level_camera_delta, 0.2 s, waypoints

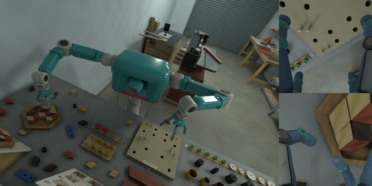R -516 824 699, -2 100 0, -84 -2 -53, 40, tips 0 -27 111, 96 0 109, 0 27 111, -96 0 108. L 335 655 464, 0 100 0, -97 0 25, 126, tips 0 73 123, 73 0 123, 0 -73 123, -73 0 123. Base. Camera 893, 13 66 74, 98 -19 0

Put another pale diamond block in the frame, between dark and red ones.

R535500554501511499501t500500500i500500500m500501501r500500500 L500500500 B500500500
